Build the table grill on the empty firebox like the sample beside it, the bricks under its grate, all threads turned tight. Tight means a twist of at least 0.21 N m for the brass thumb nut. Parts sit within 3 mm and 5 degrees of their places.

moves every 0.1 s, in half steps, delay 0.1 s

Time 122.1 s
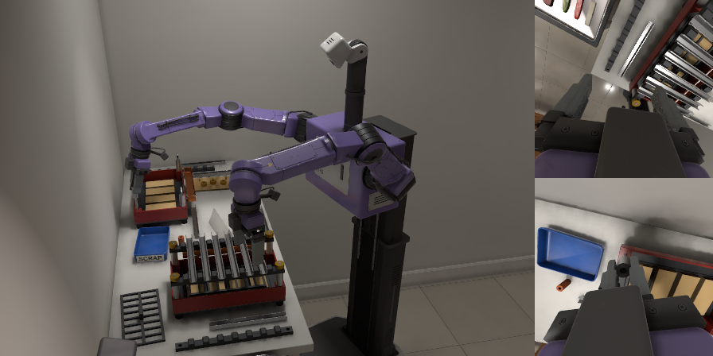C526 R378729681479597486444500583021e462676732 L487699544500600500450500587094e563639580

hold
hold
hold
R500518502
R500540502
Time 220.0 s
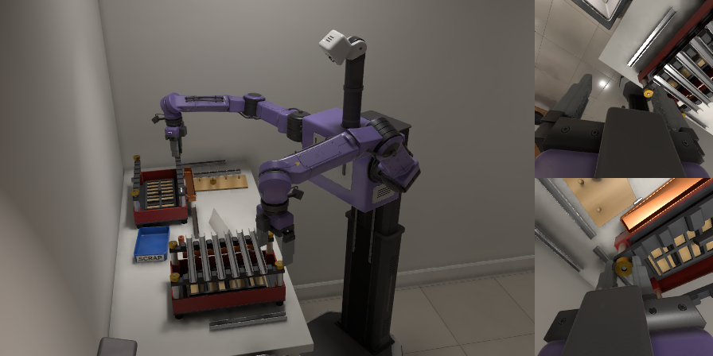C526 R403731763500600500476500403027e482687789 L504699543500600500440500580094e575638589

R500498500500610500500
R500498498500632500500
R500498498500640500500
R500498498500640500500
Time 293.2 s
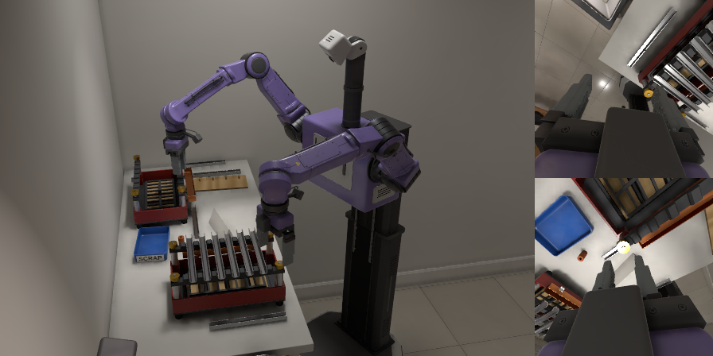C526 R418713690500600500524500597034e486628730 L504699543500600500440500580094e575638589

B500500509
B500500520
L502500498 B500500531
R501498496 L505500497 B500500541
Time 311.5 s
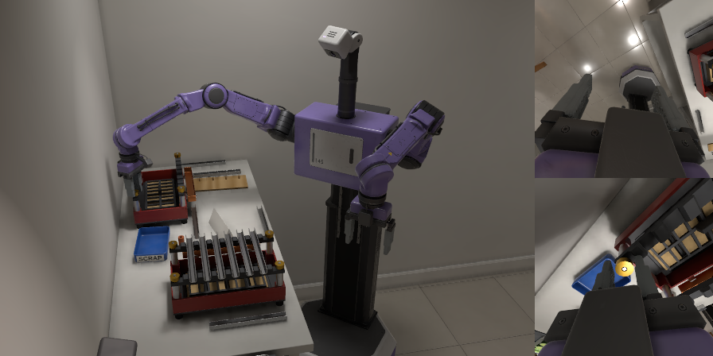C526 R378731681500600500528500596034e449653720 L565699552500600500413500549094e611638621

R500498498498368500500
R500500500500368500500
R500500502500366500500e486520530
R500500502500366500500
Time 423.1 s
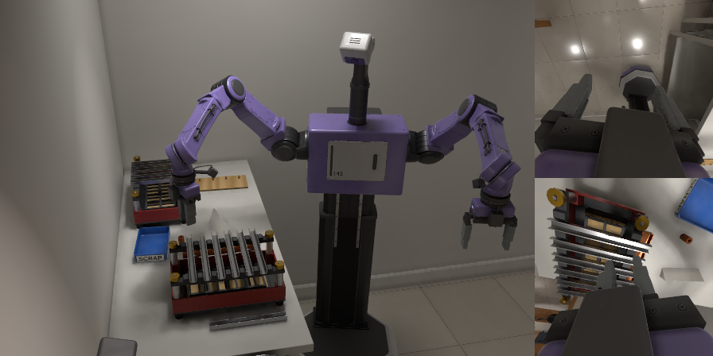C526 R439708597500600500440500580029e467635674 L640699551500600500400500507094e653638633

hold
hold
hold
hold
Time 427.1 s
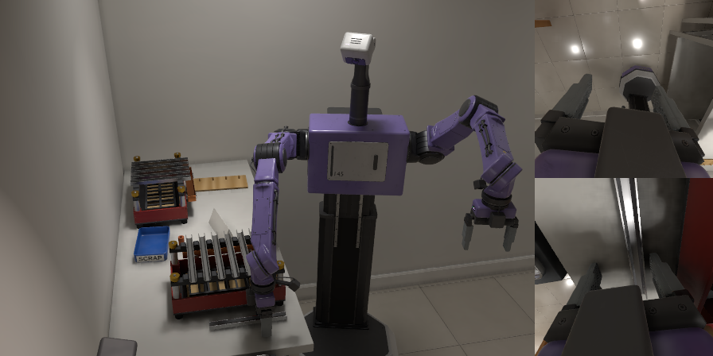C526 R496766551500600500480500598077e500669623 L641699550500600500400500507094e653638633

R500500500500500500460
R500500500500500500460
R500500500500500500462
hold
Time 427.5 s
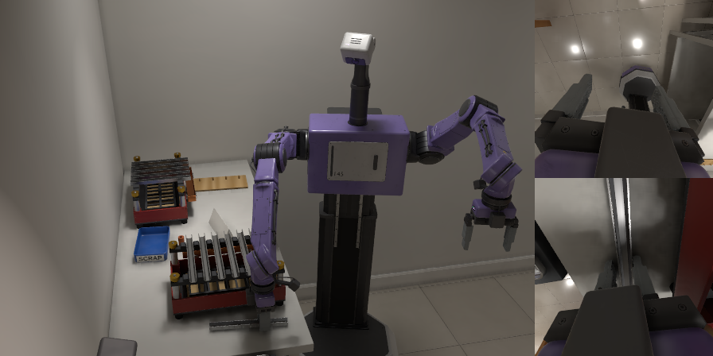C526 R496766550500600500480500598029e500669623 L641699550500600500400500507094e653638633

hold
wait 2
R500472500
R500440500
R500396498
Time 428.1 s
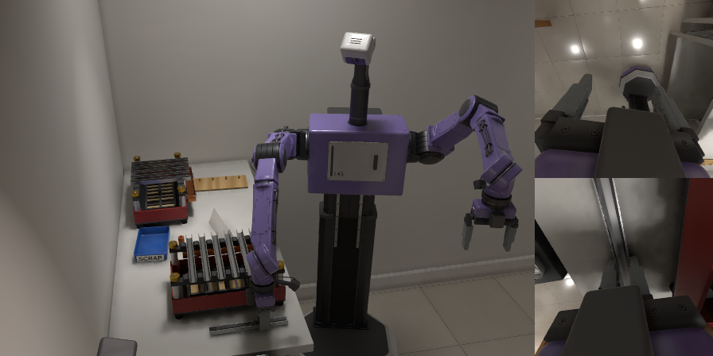C526 R496765551500600501480500598020e500668623 L641699550500600500400500507094e653638633

R500372502
R499354504
R494354512
R482364531
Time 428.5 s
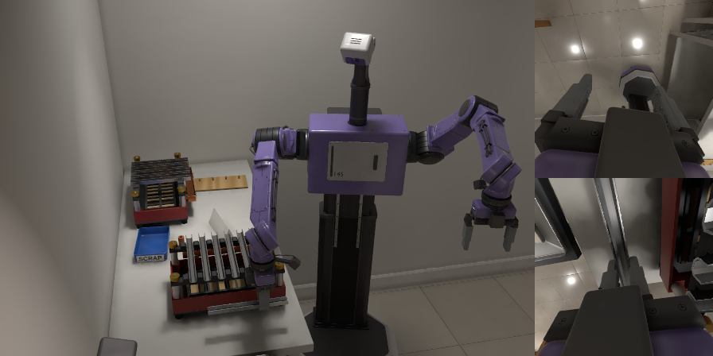C526 R496744551500600500480500598020e500656628 L641699550500600500400500507094e653638633

R466382557
R448416588e461412583
R435448611
R428480623
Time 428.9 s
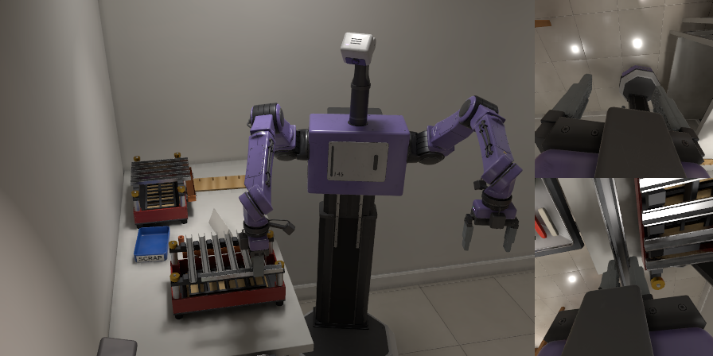C526 R491723559500600500480500598020e497641639 L641700550500600500400500507094e653638633

R427494628
R427502628
R427504628
R427504628e457470600
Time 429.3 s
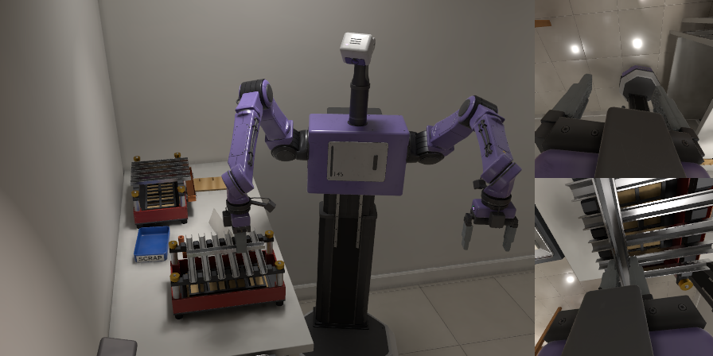C526 R478720581500600500480501598020e489629657 L641699550500600500400500507094e653638633

R427504630e471474597
R427506630502500500500e531464565
R425504630e588458527
R426500626e607464502
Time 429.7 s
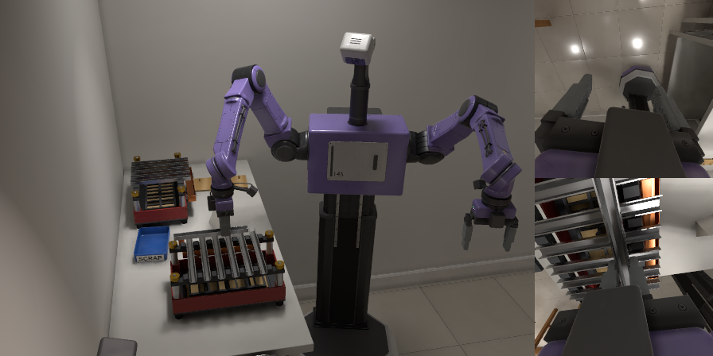C526 R464721605501600500480500598020e485623674 L641699550500600500400500507094e653638633

R428498625e584478497
R426500626e555488500
R421502629e530494503
R421504629e509498504
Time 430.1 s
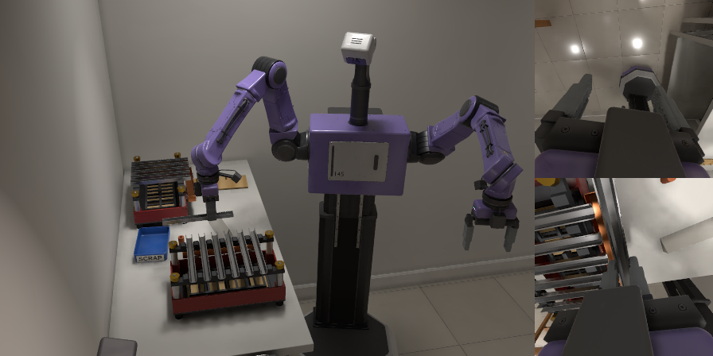C526 R452722627501600500480500598020e500618675 L642700550500600500400500507094e653638633

R423504628e498500500
R427504628e493504485
R427502628e487510468
R425502628e476518458
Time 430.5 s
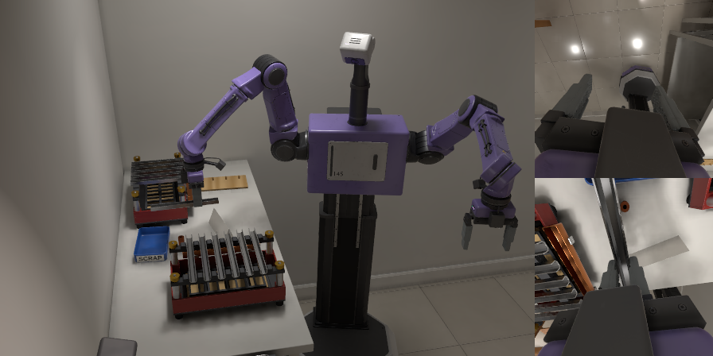C526 R438723650501600500480501598020e500618675 L641699550500600500400500507094e653638633

R423502628e461524456
R423502628e447530455
R423502628e433538458
R425502628e421542471
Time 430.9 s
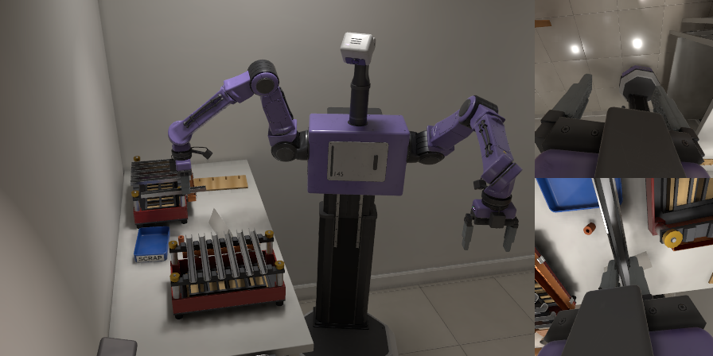C526 R424723673501600500480501598020e493622669 L641699550500600500400500507094e653638633

R428502623e418542490
R442500604e429536502
R456500578e447526510
R475498545e471516507
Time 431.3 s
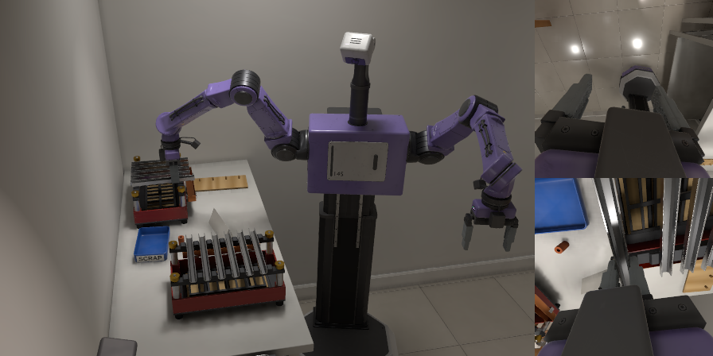C526 R412724695501600500480500598020e479629666 L641699550500600500400500507094e653638633

hold
hold
hold
hold
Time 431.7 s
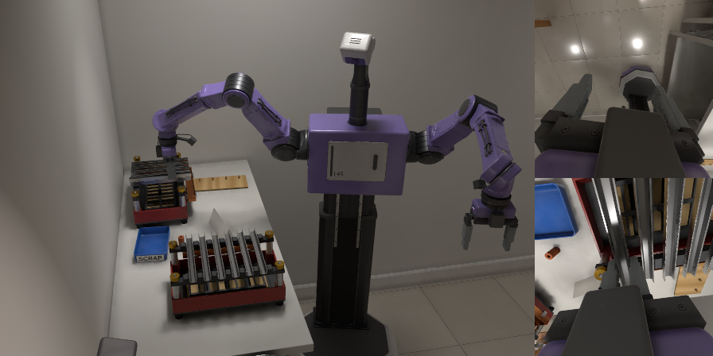C526 R409724700501600500480500598020e475631667 L641699550500600500400500507094e653638633

hold
hold
hold
R498516500
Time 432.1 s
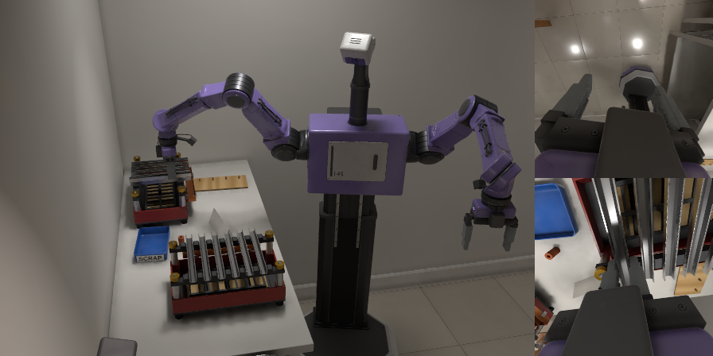C526 R409724700501600501480500598020e476631667 L641699550500600500400500507094e653638633

R498532502498500502500
R498536502
R498526500
R500522500
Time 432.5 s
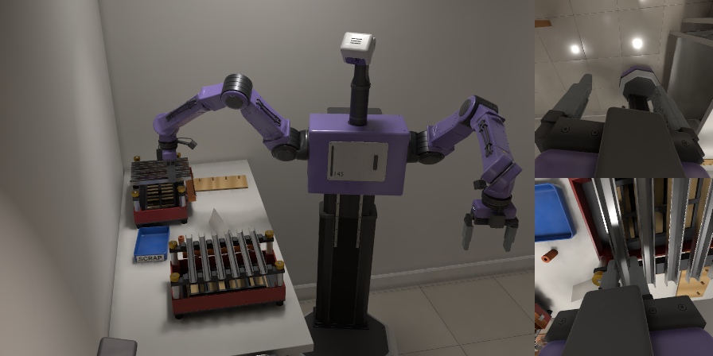C526 R408728701500600500480500598020e473632668 L641699550500600500400500507094e653638633

R502524500
R502518500
hold
hold
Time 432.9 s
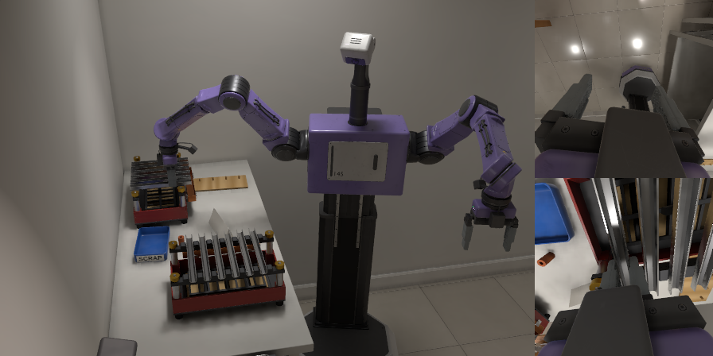C526 R408733700500600500480500598020e472633668 L641699550500600500400500507094e653638633

hold
R500500502500500500510
R500500502500500500509
hold
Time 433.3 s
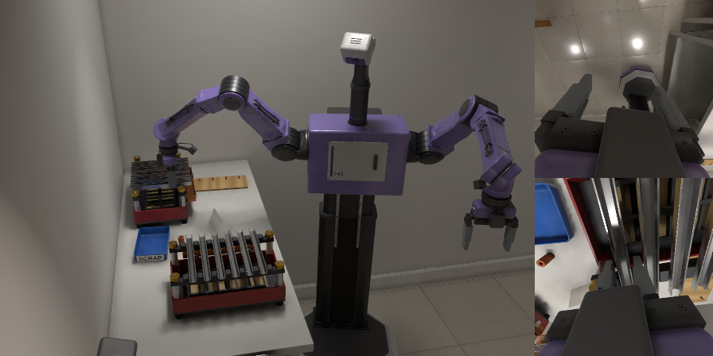C526 R408733700500600500480500598029e472633668 L641699550500600500400500507094e653638633

R500500500
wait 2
R502472500
R503442497500500500504
R516406488
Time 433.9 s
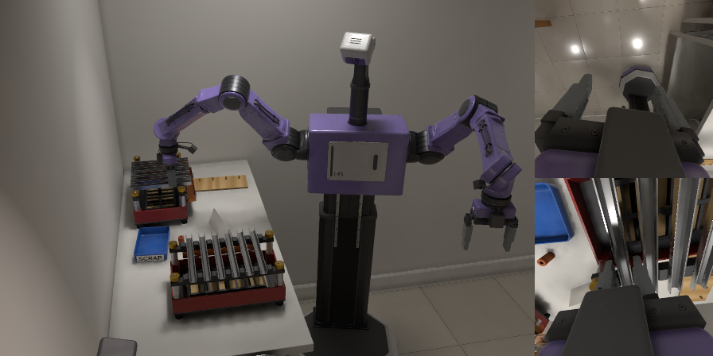C526 R408730701500600500480500598029e472633668 L641699550500600500400500507094e653638633

R534388478500500500519e573466479
R559390462
R574406448500500500508
R572436449
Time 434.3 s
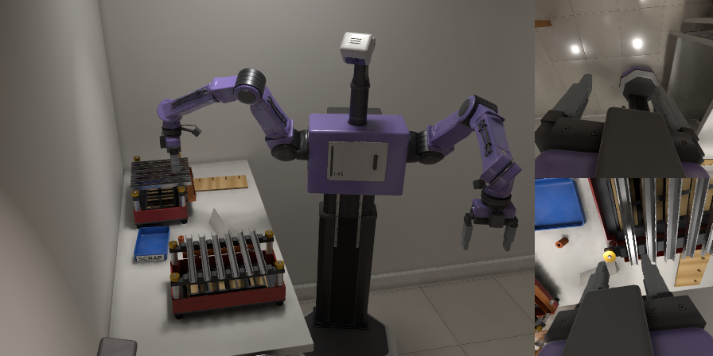C526 R415712696499600500480500598060e484627665 L641699550500600500400500507094e653638633

R559458460
R534480478
hold
hold
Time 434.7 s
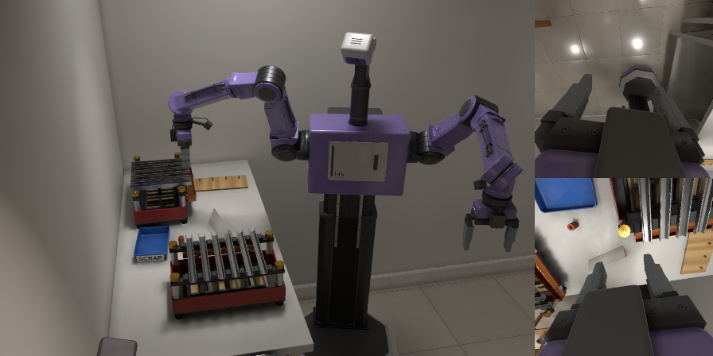C526 R425704689499600500480500598060e499623661 L641700550500600500400500507094e653638633

hold
hold
R502500500
hold
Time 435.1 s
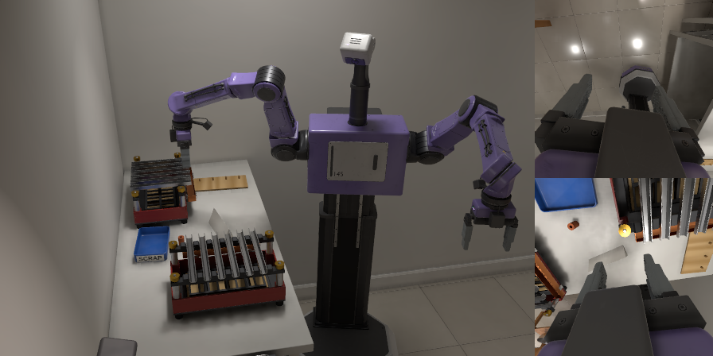C526 R425704689500600500480500598060e500623661 L641699550500600500400500507094e653638633

hold
hold
hold
hold
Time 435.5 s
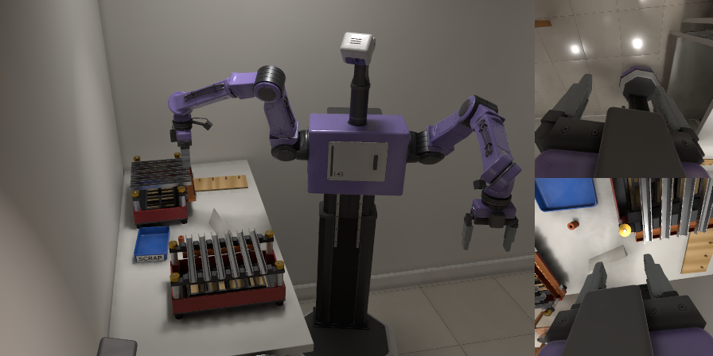C526 R425704689500600500480500598060e500623661 L641699550500600500400500507094e653638633

hold
hold
hold
hold
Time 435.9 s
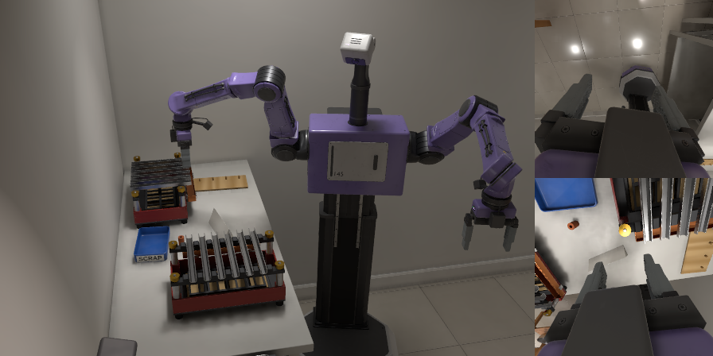C526 R425704689500600500480500598060e500623661 L641699550500600500400500507094e653638633

done
